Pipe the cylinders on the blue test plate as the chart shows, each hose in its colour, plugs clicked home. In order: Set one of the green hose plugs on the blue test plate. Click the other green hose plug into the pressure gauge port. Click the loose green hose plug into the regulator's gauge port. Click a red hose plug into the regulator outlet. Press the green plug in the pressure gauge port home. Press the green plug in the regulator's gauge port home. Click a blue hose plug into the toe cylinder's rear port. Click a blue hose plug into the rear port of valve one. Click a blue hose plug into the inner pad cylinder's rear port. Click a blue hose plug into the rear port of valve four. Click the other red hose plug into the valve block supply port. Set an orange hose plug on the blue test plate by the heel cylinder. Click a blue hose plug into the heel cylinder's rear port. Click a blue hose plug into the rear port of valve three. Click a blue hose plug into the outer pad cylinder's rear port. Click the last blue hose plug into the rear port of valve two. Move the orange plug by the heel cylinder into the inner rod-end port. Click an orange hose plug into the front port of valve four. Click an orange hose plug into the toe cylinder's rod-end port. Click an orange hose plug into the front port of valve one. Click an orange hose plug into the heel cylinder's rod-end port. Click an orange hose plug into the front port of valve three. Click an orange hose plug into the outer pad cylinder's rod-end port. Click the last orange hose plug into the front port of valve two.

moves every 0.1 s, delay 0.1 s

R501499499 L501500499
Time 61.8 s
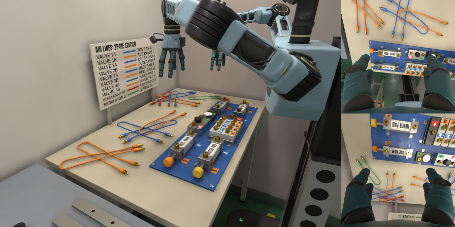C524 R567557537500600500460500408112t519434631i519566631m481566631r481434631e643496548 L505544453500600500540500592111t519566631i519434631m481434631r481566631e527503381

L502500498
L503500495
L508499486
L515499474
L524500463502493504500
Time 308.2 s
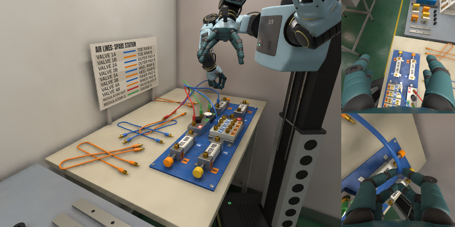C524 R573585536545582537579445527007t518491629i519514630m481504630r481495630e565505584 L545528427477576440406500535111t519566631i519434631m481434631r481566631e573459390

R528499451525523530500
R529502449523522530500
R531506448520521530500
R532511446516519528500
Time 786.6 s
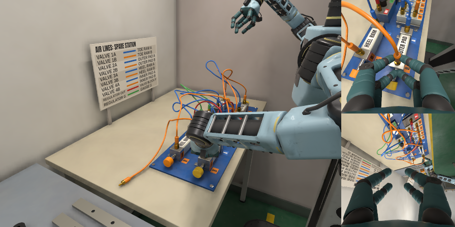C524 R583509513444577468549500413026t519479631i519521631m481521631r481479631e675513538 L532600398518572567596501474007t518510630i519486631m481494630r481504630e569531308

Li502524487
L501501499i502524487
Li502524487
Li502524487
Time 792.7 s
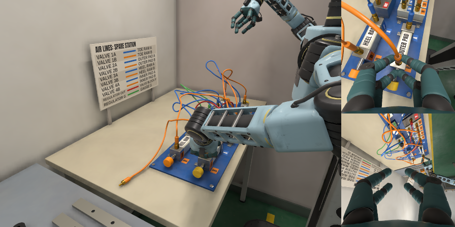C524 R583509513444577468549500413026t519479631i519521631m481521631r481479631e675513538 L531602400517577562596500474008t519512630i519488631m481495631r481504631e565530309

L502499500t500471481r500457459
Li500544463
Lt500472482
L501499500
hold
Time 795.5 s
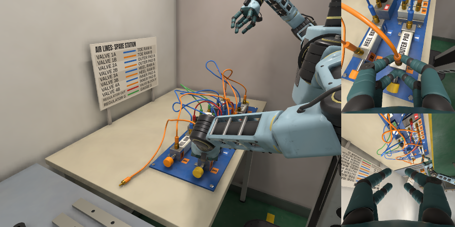C524 R583509513444577468549500413026t519479631i519521631m481521631r481479631e675513538 L532604400513573567596507474007t519511629i519487631m481495631r481504631e567530309

hold
Li500542466m500541462r500459462
L502501500t500486493i500524487m500524485r500476485
L502500500t500501500i500499500m500499500r500501500
Lt500503500i500498500m500498500r500502500
Lt500504500i500496500m500496500r500504500
L501500499t500510501i500492500m500487500r500514500
L500498497t500511502i500492500r500514500
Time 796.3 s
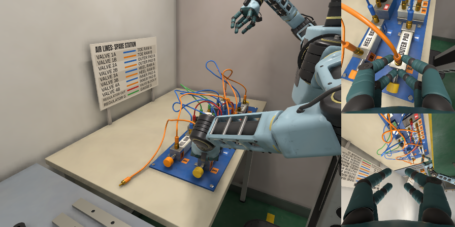C524 R583509513444577468549500413026t519479631i519521631m481521631r481479631e675513538 L532604400513574566596506474015t519514629i519483631m481491631r481507631e567530309

L499491492t500506502i500496500e506496497
L498481487t500500501m500495500e515497494
L498462484499500500500i500501500e524497491
L498443483496500501500e528499491
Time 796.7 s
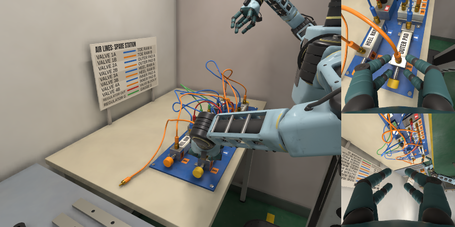C524 R583509513444577468549500413026t519479631i519521631m481521631r481479631e675513538 L531600397513574566596506474027t519522631i519478631m481480631r481520631e569529308

L499429487490500501500m500499500e520500494
L500423492483500502500
L500422496478500502500t500501500
L501424499476499502500
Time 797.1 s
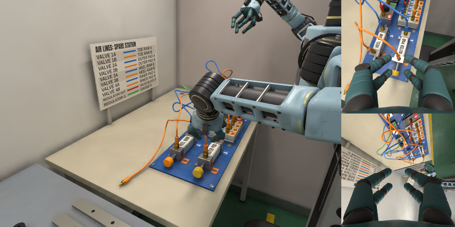C524 R583509513444577468549500413026t519479631i519521631m481521631r481479631e675513538 L531578393512581557596505473025t519520631i519479631m481479631r481521631e576529305

L501430500479499502500
L501438500482499502500
L502453500488500502500
L502467500492500501500
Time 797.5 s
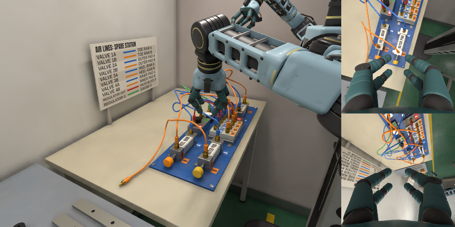C524 R583509513444577468549500413026t519479631i519521631m481521631r481479631e675513538 L530556392509593537596501474026t519521631i519479631m481479631r481521631e566525309

L502482500
hold
L501497500
hold
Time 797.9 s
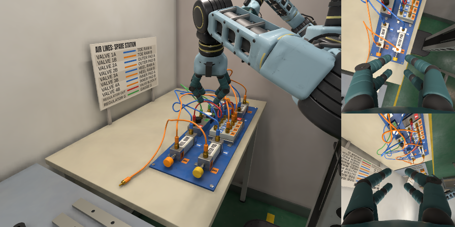C524 R583509513444577468549500413026t519479631i519521631m481521631r481479631e675513537 L531550392508594532596500474026t519521631i519479631m481479631r481521631e561523311

hold
hold
R501497499 L501497500
R501491499e499492500 L501491499e498493501
R501482499e499484500 L501482499e498485501
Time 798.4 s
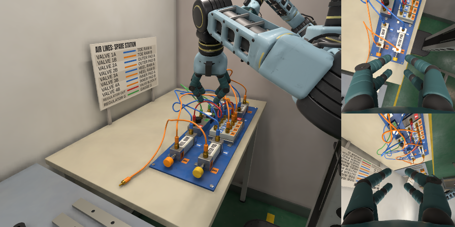C524 R583509513444577468549500413026t519479631i519521631m481521631r481479631e675513537 L531549392508594532596500474026t519521631i519479631m481479631r481521631e560523311

R501476499e499477500 L501476499e498479501
R502475499e499476500 L501475499e499476501
R502480499e501479500 L501480500e500478500
L501489500
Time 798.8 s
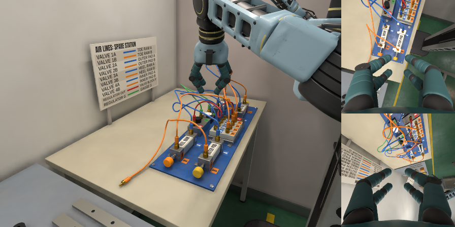C524 R583502513444577468549500413026t519479631i519521631m481521631r481479631e674506537 L531542392508594532596500474026t519521631i519479631m481479631r481521631e560518312

R501495500
hold
hold
hold
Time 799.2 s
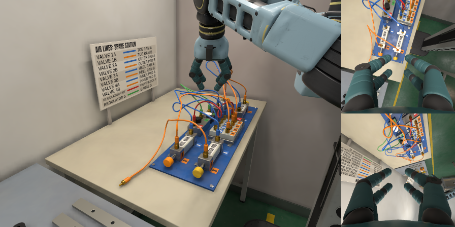C524 R583500513444577468549500413026t519479631i519521631m481521631r481479631e675503537 L531540392509594532596500474026t519521631i519479631m481479631r481521631e560514312

hold
B499501498
B497505488
B493511472
B488517457
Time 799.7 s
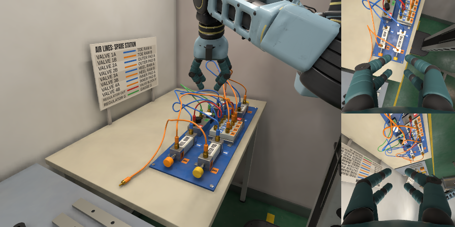C524 R584500514444577469548499412026t519479631i519521631m481521631r481479631e676503536 L530540393509594532596500472026t519521631i519479631m481479631r481521631e559514312

B484522445
B483526436
B482528430
B482528430
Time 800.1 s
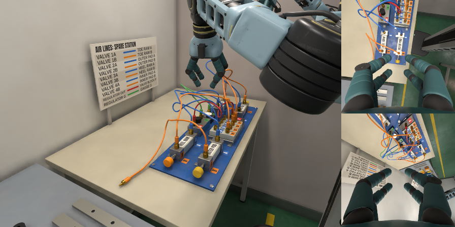C524 R602500510440577478534500406026t519479631i519521631m481521631r481479631e695503518 L529540399514594530591500458026t519521631i519479631m481479631r481521631e545514314

B482527434
B485524441
B488519452
B491512467
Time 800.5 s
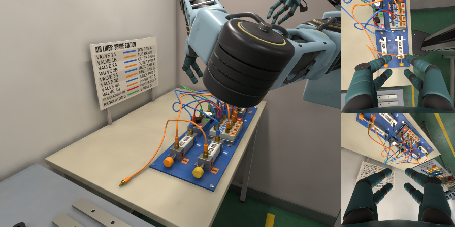C524 R620500501437577490515500401026t519479631i519521631m481521631r481479631e715503491 L528540407519594527581500441026t519521631i519479631m481479631r481521631e527514322

B495506484
hold
hold
hold
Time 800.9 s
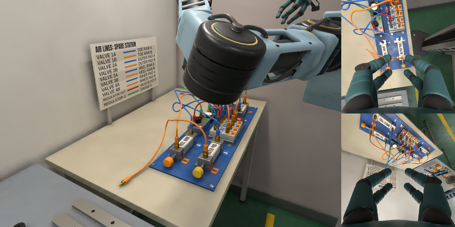C524 R626500498436577495508500400026t519479631i519521631m481521631r481479631e720503482 L529540410521594526577500436026t519521631i519479631m481479631r481521631e522514325

hold
hold
hold
hold
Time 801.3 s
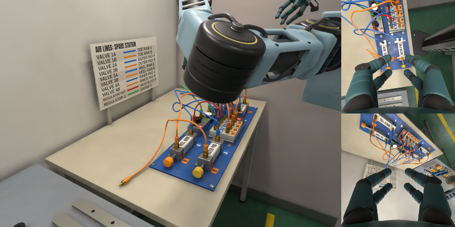C524 R626500499436577494508500400026t519479631i519521631m481521631r481479631e720503483 L529540410521594525577500436026t519521631i519479631m481479631r481521631e522514324

hold
L495500498499500501500
L487501494498500502500
L473503489495500504500
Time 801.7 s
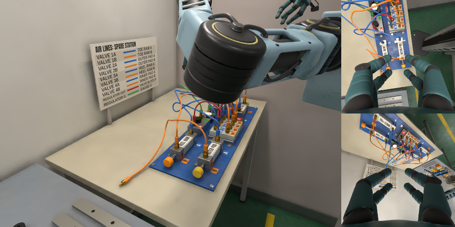C524 R626500499436577494508500400026t519479631i519521631m481521631r481479631e720503483 L528540410521595525577500436026t519521631i519479631m481479631r481521631e522514325

L459504484492500507500
L445505480488499510500
L435506477484499513500
L430507475481499516500
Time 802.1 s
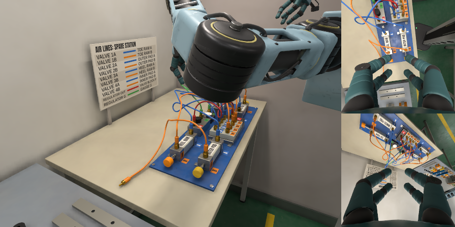C524 R626500498436577494508500400026t519479631i519521631m481521631r481479631e720503482 L516541406515597518577500436026t519521631i519479631m481479631r481521631e521514325

L429508475479499518500
L430509475478499519500
L432512476477499519500
L436521478476499520500
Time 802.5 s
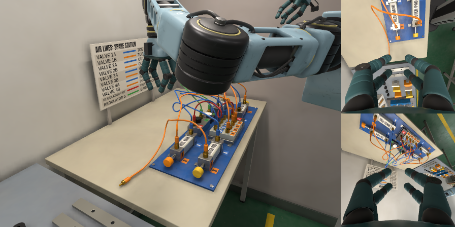C524 R626500498436577494508500400026t519479631i519521631m481521631r481479631e720503482 L492544398498600497577500437026t519521631i519479631m481479631r481521631e518513331

L443533481476500520500
L455548485476500520500
L468560490477500520500
L482569495478500520500e490510523
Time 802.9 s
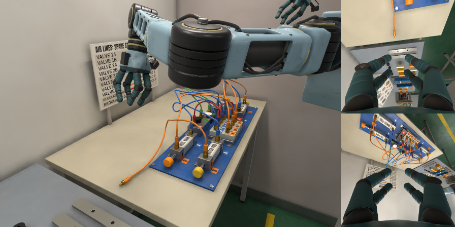C524 R626500498436577494508500400026t519479631i519521631m481521631r481479631e720503482 L472554391478593471578498438026t519521631i519479631m481479631r481521631e514514337

L492575499479500519500e490513529
L498578501480501517500e490517536
L501579502482501516500e491523543
L501574502486501513500
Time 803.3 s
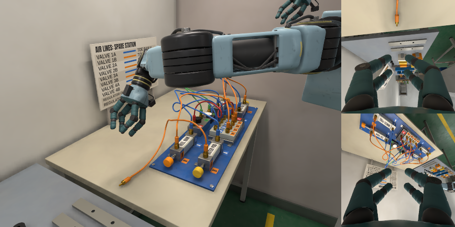C524 R626500498436577494508500400026t519479631i519521631m481521631r481479631e720503482 L467577389461577449579499439026t519521631i519479631m481479631r481521631e511518346

L502566501490501509500
L501551500495501505500
L502535499
L501519499
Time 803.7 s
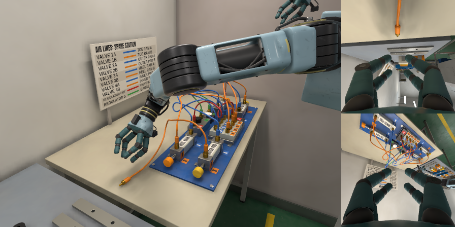C524 R626500499436577494508500400026t519479631i519521631m481521631r481479631e720503482 L466599390453563438579499439026t519521631i519479631m481479631r481521631e510526359

L501509499
hold
hold
hold
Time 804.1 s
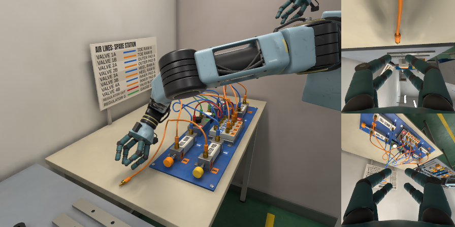C524 R626500498436577494508500400026t519479631i519521631m481521631r481479631e720503482 L466604389452563439579500438026t519521631i519479631m481479631r481521631e510528361

hold
L501502499t500497500i500504499m500505499r500495499
L500506498t500489497i500516495m500517494r500483494
L498513496t500496499i500507498m500508498r500492498
L496519494t500488496i500518493m500518493r500482493
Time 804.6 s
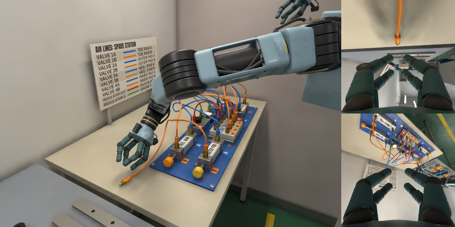C524 R626500498436577494508500400026t519479631i519521631m481521631r481479631e720503482 L466605389452563439579500438013t519516630i519486629m481487629r481513629e510528361

L496524494t500504502i500494503m500492503r500508503
L496527495m500491503
L498524496
L499519498
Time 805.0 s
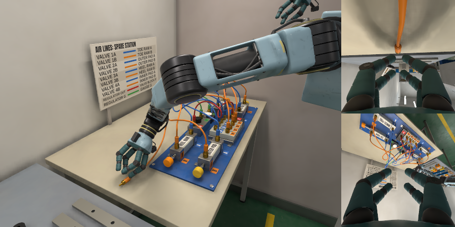C524 R626500498436577494508500400026t519479631i519521631m481521631r481479631e720503482 L465613388452563438579500438015t519517631i519486630m481485630r481515630e511531364

L501512499
L501507499
L501504499i500499500
hold
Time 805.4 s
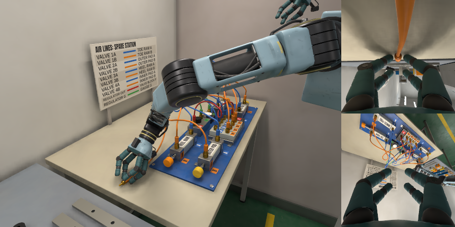C524 R626500498436577494508500400026t519479631i519521631m481521631r481479631e720503482 L464618388452563439579500438019t519518631i519482631m481482631r481518631e511534366

hold
Lt500501500
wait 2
L500502499t500495500i500505500m500505500r500495500
L500503499
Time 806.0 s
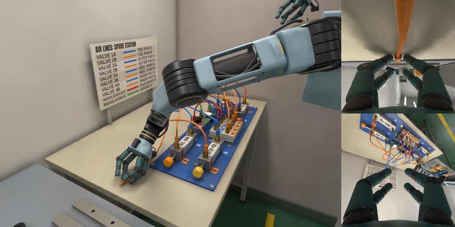C524 R627500499436577494508500400026t519479631i519521631m481521631r481479631e720503482 L464618388452563439579500438019t519518631i519482631m481482631r481518631e511534366

Lr500495500
Lt500495500i500506500m500505500r500495500
Lt500495500m500505500r500495500
Lt500497500i500507499r500495500
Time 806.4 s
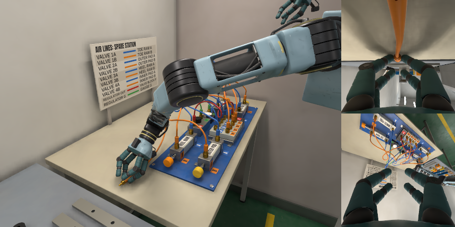C524 R627500499436577494508500400026t519479631i519521631m481521631r481479631e720503482 L464618388452563439579501438013t518513631i519484632m481487631r481512631e511534366

Lt500501500i500502499m500505500r500495500
Lm500505500r500495500
Lm500505500r500495500
Lt500492497i500512496m500508496r500491496
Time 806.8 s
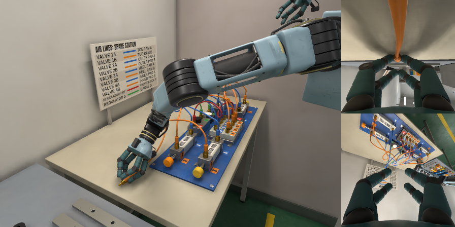C524 R627500499436577494508500400026t519479631i519521631m481521631r481479631e720503482 L464618388452563439579501438012t518513631i519484632m481493631r481507631e511534366

Lt500480490i500531484m500526483r500474482
Lt500470481i500545468m500539467r500461466
L501500498t500470479i500548461m500541462r500459461
L502497498t500472481
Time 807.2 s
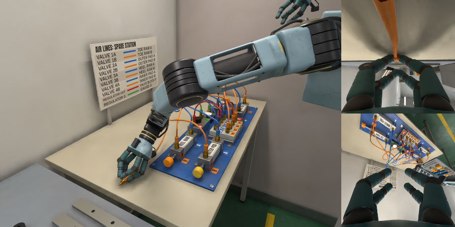C524 R627500499436577494508500400026t519479631i519521631m481521631r481479631e720503482 L464618388452563439579501438007t518508629i519484631m481495630r481504630e511534366

L501493498
L500489498i500548460
L501487499t501477486i500543468m500535470r500465470
L501486499t501482491i500537477m500529479r500471479
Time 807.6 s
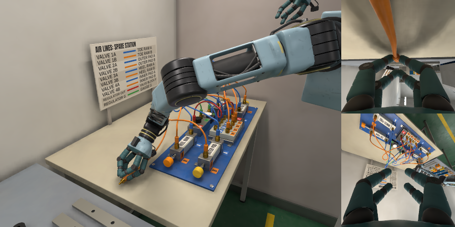C524 R626500498436577494508500400026t519479631i519521631m481521631r481479631e720503482 L464616387452563439579500438007t518508629i519485631m481495630r481504630e511533365

L501489499t500488495i500530484m500522486r500478486
Lt500489496i500528486m500520488r500480488
Lt500488495r500479487
hold
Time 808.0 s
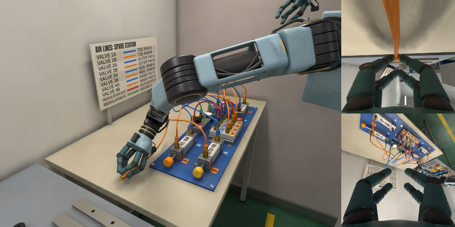C524 R626500498436577494508500400026t519479631i519521631m481521631r481479631e720503482 L464613387452563439579500438008t518510630i519485631m481495630r481505630e511531363

Lt500486493i500526486r500479487
hold
L501498499
L501495500
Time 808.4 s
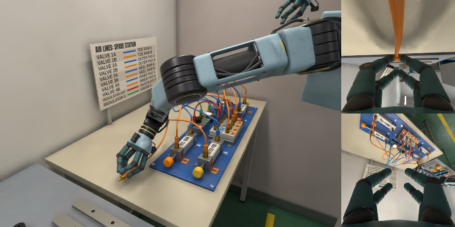C524 R626500498436577494508500400026t519479631i519521631m481521631r481479631e720503482 L464613387452563439579500438008t518510630i519485631m481495630r481505630e511531363

L502483501502498500500
L504467504504495498500
L506449506509489494500
L508438508516482490500t500483491i500531482m500525483r500475483
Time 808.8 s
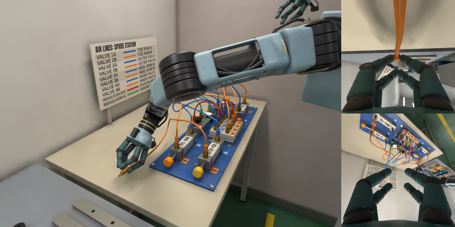C524 R626500499436577494508500400026t519479631i519521631m481521631r481479631e720503482 L465606388455565439580501441008t518510630i519485631m481495630r481505630e510529361

L509432508522476488500t500479489i500535478m500529479r500471479
L510431508526472487500t500477486i500539473m500533475r500467474
L511432508529469489500t500474484i500542468m500536470r500464469
L513434508530468491500t500472482i500545464m500538466r500461465
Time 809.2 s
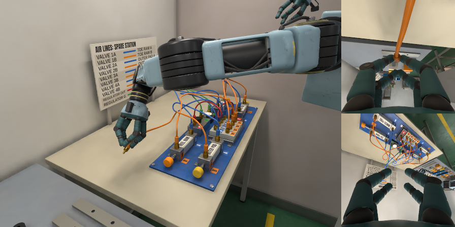C524 R626500498436577494508500400026t519479631i519521631m481521631r481479631e720503482 L469585392479584449593501464007t518509630i519486631m481495630r481504630e510521352

L517436511529466494500t500471481i500546461m500540463r500460462
L523439515528465496500
L532444522523463499500
L542451531516461500500
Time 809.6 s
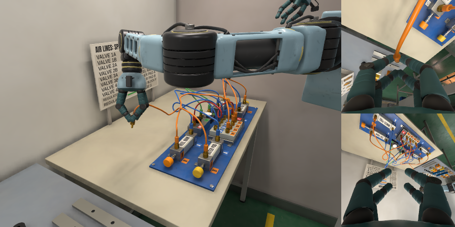C524 R626500498436577494508500400026t519479631i519521631m481521631r481479631e720503482 L475565396499597476600502501007t518509630i519486631m481495630r481504630e512516343

L551462539508460500500
L559475546503460500500e494494521
L564486550501461500500e493493527
L567493552501461499500e492495531
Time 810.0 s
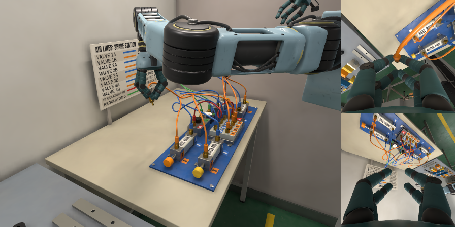C524 R626500498436577494508500400026t519479631i519521631m481521631r481479631e720503482 L491553410505599487590501544007t518509630i519486631m481495630r481504630e512513344

L568497552502463500500
L569499553504465502500
L571501553507471506500
L574502551510478511500
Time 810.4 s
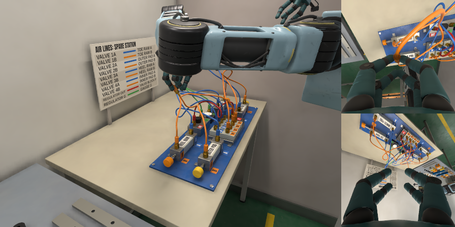C524 R626500498436577494508500400026t519479631i519521631m481521631r481479631e720503482 L513553427507599492564502577007t518509630i519486631m481495630r481504630e510512354

L577503547512486515500e500492549
L581504540514492518500
L584505532514497520500
L587505522515499521500
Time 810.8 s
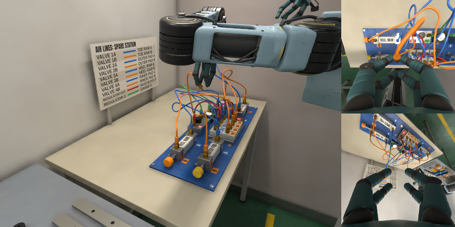C524 R626500499436577494508500400026t519479631i519521631m481521631r481479631e720503482 L537554443489599504551502586007t518509630i519486631m481495630r481504630e509510370

L589507514515500522500e526486580
L589511506515501522500e544470586
L583525501514501521500e562458586
L571543498513501520500e574468581
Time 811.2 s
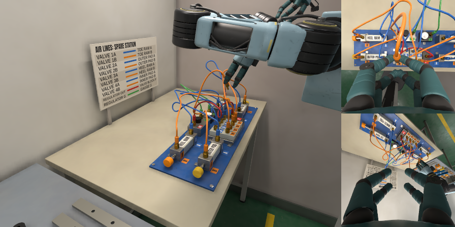C524 R626500499436577494508500400026t519479631i519521631m481521631r481479631e720503482 L566556449464591520550501586007t518509630i519486631m481495630r481504630e517505396

L552562498511500517500e574496570
L531577498509500513500
L508580503506501508500
L486576510504501504500
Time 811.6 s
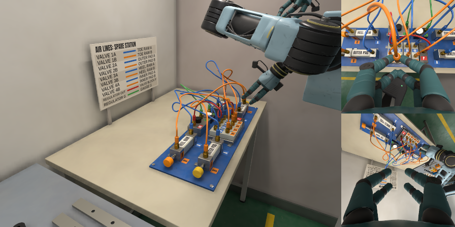C524 R627500499436577494508500400026t519479631i519521631m481521631r481479631e720503483 L582577449447579530550501587007t518509630i519486631m481495630r481504630e540500421

L473559515e494530501
L469536516
L473517513i499546460
L482506508
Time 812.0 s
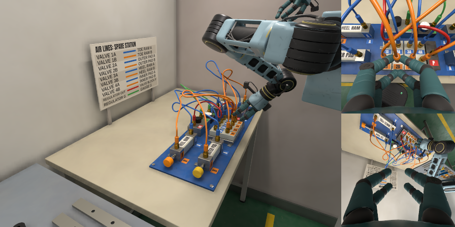C524 R626500499436577494508500400026t519479631i519521631m481521631r481479631e720503483 L575595454445577532550500586007t518509630i519486631m481495630r481504630e543510424

L490501504
L495500501t501476486i499542468m500535471r500465470
Lt501481490i499536476m500529479r500471478
Lt500485493i500527486m500522487r500478486
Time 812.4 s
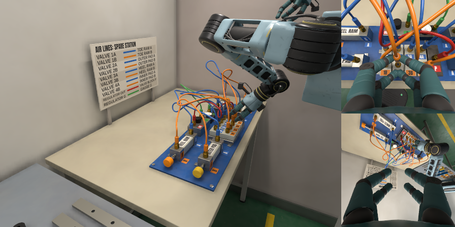C524 R627500499436577494508500400026t519479631i519521631m481521631r481479631e720503482 L571596456445577532551500586007t518509630i519486631m481495630r481504630e540510422

Lt500486493i500525487m500520488r500480487
hold
hold
hold
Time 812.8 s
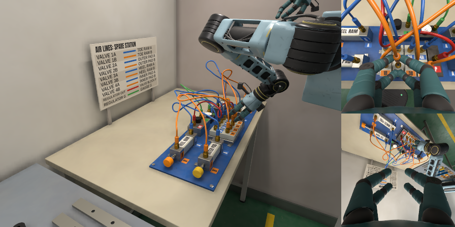C524 R627500499436577494508500400026t519479631i519521631m481521631r481479631e720503482 L571596456445577532551500586008t519510630i519485631m481495630r481505630e540510422

hold
L499500498
hold
hold
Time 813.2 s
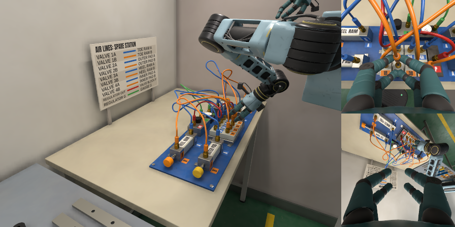C524 R627500499436577494508500400026t519479631i519521631m481521631r481479631e720503482 L571596456445577532551500586008t519510630i519485631m481495630r481505630e540510422

hold
hold
hold
hold
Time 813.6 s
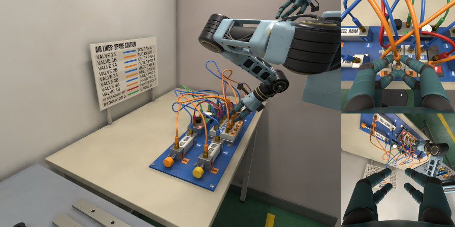C524 R627500499436577494508500400026t519479631i519521631m481521631r481479631e720503482 L571596456445577532551500586008t519510630i519485631m481495630r481505630e540510422

hold
hold
hold
hold
hold
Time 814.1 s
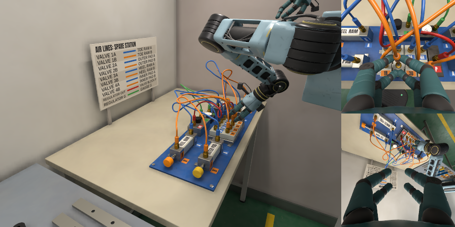C524 R627500499436577494508500400026t519479631i519521631m481521631r481479631e720503482 L571596456445577532551500586008t519510630i519485631m481495630r481505630e540510422

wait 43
L501502498499500501500
L502504498498500503500
L504508498497500505500
L505510498496500507500
